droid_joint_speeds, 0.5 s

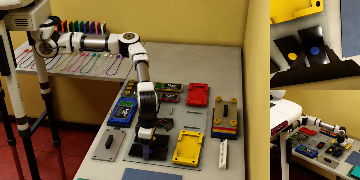R joints -6 91 100 84 88 80 -71, 708 -340 19, 0 -1 -100, -13 -99 1, 66. Torso joints 629. Base. Camera 827 -1415 929, -13 85 -51, 99 12 -4

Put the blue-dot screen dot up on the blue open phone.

[-0.03, 0.08, -0.07, 0.05, -0.07, 0.07, 0.15, 0.47, 0.000, 0.000, 0.000, 0.000]
